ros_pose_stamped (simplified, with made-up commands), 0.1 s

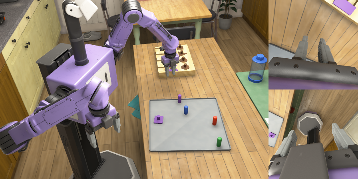R 376 -330 340, 0 0 -100, -41 -91 0, 94. L 336 432 101, 0 1 -100, 71 70 1, 29. Base. Camera 824 -863 1082, -39 68 -62, 89 45 -8
right_pose: {position: {x: 0.3756, y: -0.3298, z: 0.3404}, orientation: {x: 0.978, y: -0.208, z: -0.001, w: 0.001}}
right_gripper: {position: 0.0940}
left_pose: {position: {x: 0.3358, y: 0.4321, z: 0.1007}, orientation: {x: -0.387, y: -0.922, z: -0.005, w: 0.004}}
left_gripper: {position: 0.0293}
base: {forward: 0.0000, left: 0.0000, turn_left: 0.000}

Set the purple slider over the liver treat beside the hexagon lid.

right_pose: {position: {x: 0.3754, y: -0.3298, z: 0.3403}, orientation: {x: 0.978, y: -0.208, z: 0.000, w: 0.000}}
left_pose: {position: {x: 0.3553, y: 0.3612, z: 0.0996}, orientation: {x: -0.355, y: -0.935, z: 0.001, w: 0.001}}
